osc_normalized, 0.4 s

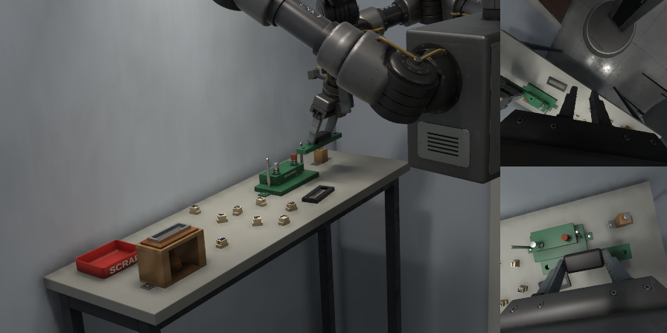R 618 -71 119, 38 8 -92, 21 -98 0, 67. L 367 89 267, 1 -11 -99, -53 84 -9, 24. Camera -863 1384 712, 74 -60 -31, -65 -76 -7

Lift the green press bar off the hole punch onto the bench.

[-0.109, -0.235, -0.371, 0.000, 0.000, 0.000, -0.05, 0.213, -0.053, -0.078, -0.082, 0.028, 0.443, 0.56]
